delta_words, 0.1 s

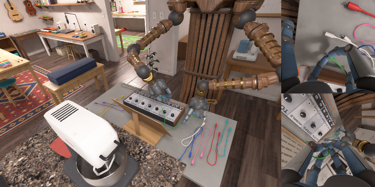R 125 641 799, 52 85 12, 78 -41 -47, 4, tips 0 -11 177, 14 0 178, 0 13 179, -10 0 177. L 361 850 814, -2 100 0, 54 1 -84, 5, tips 0 13 163, 133 0 167, 0 -11 163, -133 0 168. Base. Camera 879, -5 59 80, 100 9 0

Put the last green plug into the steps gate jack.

R left 30 up 25 away 34 tipnear 5 ccw 7 tipleft 4 close 4t500535471i449500452m500449450r548500453 L left 6 up 43 near 2 tipaway 1 cw 4 tipleft 5 close 5t500493494i500500500m500511491r495500496 B500500500
